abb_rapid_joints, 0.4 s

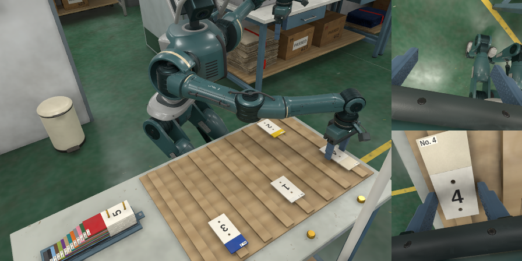R joints 87 9 -81 39 -98 93 -121, 629 -129 825, 0 0 -100, -50 -87 0, 61. L joints 171 83 -133 125 -61 115 -135, 273 359 1014, 1 1 -100, 1 -100 -1, 110. Torso joints 263. Base. Camera 609 -1002 1570, -40 66 -63, 88 48 -6
T_ROB_R: MoveAbsJ [86.7,9.3,-81.5,39.5,-98.4,92.6,-120.6], vmax, fine, tool0;
T_ROB_R: g_MoveTo 61.1;
T_ROB_L: MoveAbsJ [170.5,83.4,-133.1,125.3,-61.4,115.3,-134.5], vmax, fine, tool0;
T_ROB_L: g_MoveTo 110.0;
Set_torso [263.1];
Set_base [0.0,0.0,0.0];

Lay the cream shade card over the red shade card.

T_ROB_R: MoveAbsJ [86.9,9.3,-81.4,39.5,-98.3,92.9,-120.3], vmax, fine, tool0;
T_ROB_R: g_MoveTo 44.8;
